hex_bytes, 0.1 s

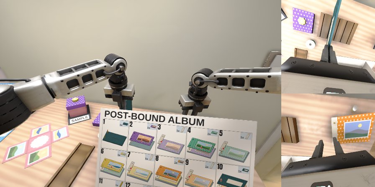R 223 367 422, -1 99 13, 99 -1 11, 32. L -79 315 422, 3 99 15, 98 0 -18, 2. Base. Camera 1275, 0 49 87, 100 0 0

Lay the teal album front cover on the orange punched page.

7DA7677148028A8762B5D7E981377478C7A5755FFF800800800
